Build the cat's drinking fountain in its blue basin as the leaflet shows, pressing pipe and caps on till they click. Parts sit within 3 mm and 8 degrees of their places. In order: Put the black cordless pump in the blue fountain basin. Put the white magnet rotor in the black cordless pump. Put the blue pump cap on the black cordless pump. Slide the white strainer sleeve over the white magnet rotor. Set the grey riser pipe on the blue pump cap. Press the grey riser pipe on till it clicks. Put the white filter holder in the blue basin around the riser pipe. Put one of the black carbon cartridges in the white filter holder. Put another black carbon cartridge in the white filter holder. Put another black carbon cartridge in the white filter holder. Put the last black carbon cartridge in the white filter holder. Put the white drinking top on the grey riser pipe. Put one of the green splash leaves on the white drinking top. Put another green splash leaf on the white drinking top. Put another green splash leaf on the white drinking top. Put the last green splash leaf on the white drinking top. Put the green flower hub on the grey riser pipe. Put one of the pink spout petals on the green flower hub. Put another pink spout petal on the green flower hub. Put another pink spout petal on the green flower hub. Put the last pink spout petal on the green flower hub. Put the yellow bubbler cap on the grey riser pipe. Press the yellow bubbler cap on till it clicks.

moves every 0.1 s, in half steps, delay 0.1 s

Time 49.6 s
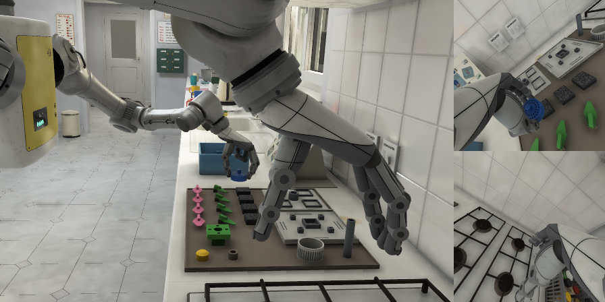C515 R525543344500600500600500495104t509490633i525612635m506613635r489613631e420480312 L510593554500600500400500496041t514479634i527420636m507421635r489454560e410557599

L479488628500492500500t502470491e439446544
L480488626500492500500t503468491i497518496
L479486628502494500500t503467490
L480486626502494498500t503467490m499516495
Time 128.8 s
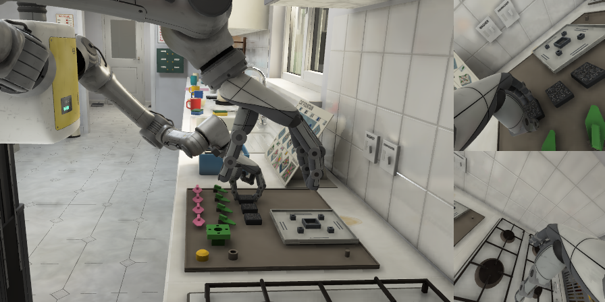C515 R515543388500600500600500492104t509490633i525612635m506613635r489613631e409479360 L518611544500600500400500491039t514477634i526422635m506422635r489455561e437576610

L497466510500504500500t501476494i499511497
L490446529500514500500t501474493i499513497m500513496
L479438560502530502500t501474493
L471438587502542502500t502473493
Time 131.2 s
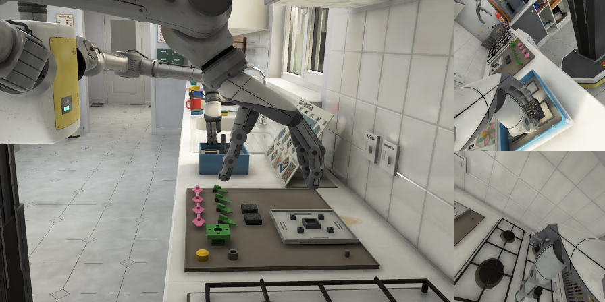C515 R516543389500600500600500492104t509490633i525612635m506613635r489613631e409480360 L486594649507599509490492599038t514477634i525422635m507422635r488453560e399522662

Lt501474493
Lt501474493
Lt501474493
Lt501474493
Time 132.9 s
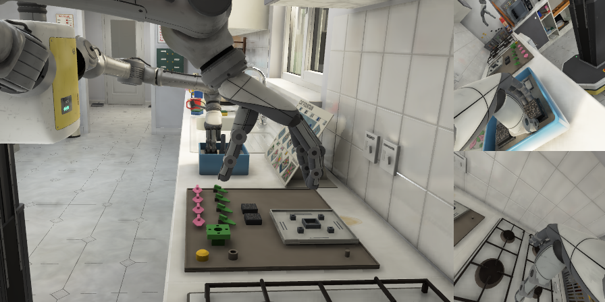C515 R516543389500600500600500492104t509490633i525612635m506613635r489613631e409480360 L485599648502600500490500600038t514477634i525422635m507422635r488453560e403528660

Lt500474493
Lt500475493i499512498
Lt500475493
Lt499481495i499509498m500509497
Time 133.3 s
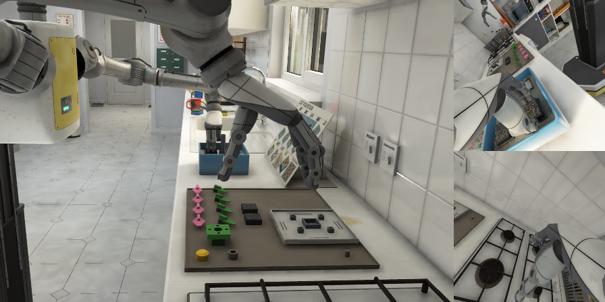C515 R515543389500600500600500492104t509490633i525612635m506613635r489613631e409480360 L485599648502600500490500600038t514477634i525422635m507422635r488453560e403528660

Lt500493499i500503499m500503499
Lt500501500i499500500m499500500
L498496500i500499500m500499500
hold
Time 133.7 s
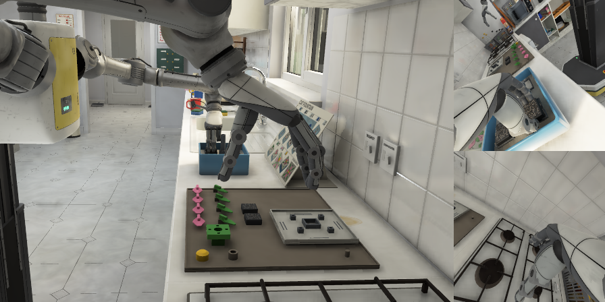C515 R515543389500600500600500492104t509490633i525612635m506613635r489613631e409480360 L485599648502600501490500600041t514479634i525421635m507421636r488453560e403528660

Lt500500499i500499500m500499500
Lt500502500i500497500m500497500
Lt499507500i500493500m500494500r500501503
Lt498511500i500490500m500491500r501503507
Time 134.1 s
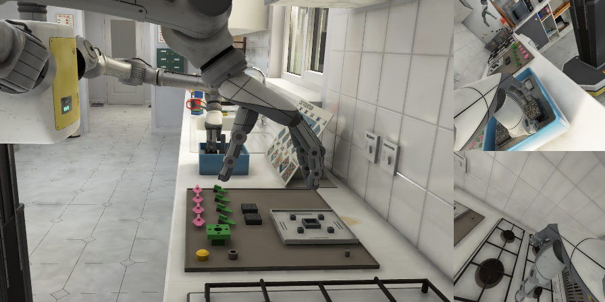C515 R515543389500600500600500492104t509490633i525612635m506613635r489613631e409480360 L486599648502600501490500600045t514480634i525418635m507418636r488453560e403528660

L498500502t498514500i500491500m500491500r501503507
Lt498515500i500495500r500502506
Lt498515500r500500504
Lt498515499r500500503
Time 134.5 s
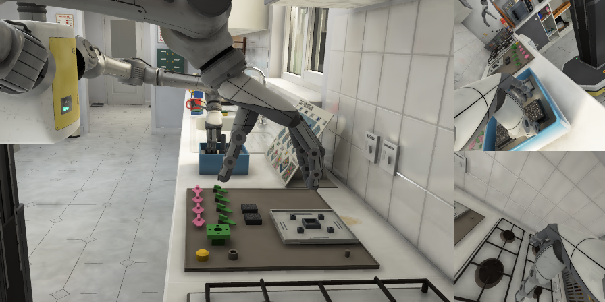C515 R515543388500600500600500491104t509490633i525612635m506613635r489613631e409480359 L486599648502600501490500600059t513484634i526409635m507408636r489457569e403528660

Lt498516499
hold
Lt497517499
Lt497518498
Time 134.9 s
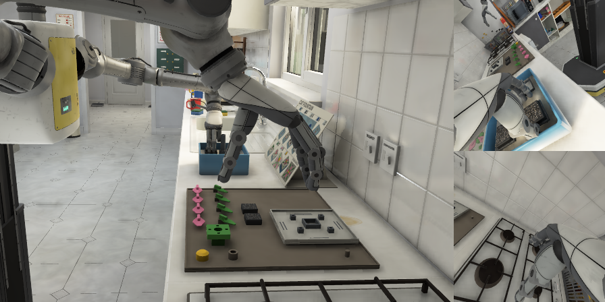C515 R515543388500600500600500491104t509490633i525612635m506613635r489613631e409480359 L486599647502600501490499600061t513486634i526409635m507408636r489456571e403528660

Lt497518498
L496500512t497519498
hold
L496500512t497519498
Lt497519498
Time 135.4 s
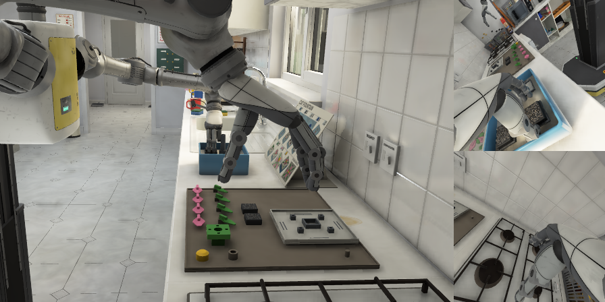C515 R515543388500600500600500491104t509490633i525612635m506613635r489613631e409480359 L486598647502600501490499600063t512488634i526409635m507408636r489456571e403528660

L496494512t497519497
L496474512e506482503
L497450510
L501424494500494500500t498513497
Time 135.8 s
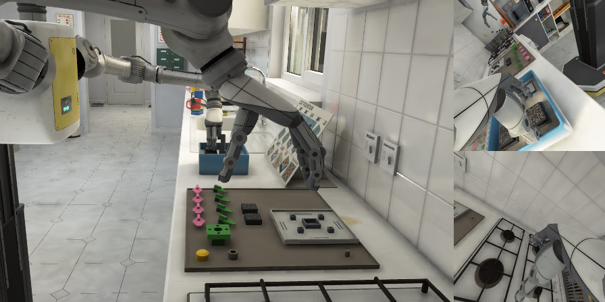C515 R516543388500600500600500492104t509490633i525612635m506613635r489613631e409480360 L486593648502600501490499600073t511497633i526409635m507408636r489456571e403524661

L507410469498484502500t500502499
L516428430498470502500t502489502
L526462393500460500500t502488503
L532490375500456500500e502490500
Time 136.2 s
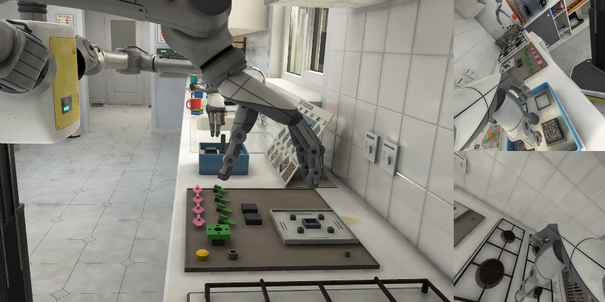C515 R515542389500600500600500492104t509490633i525612635m506613635r489613631e409480360 L489580635501600502471498596069t511494633i526409635m507408636r489456571e399516662

L533506373498454500500
L532518375496454497500t500498500
L530524375496456497500
L530524375498456498500
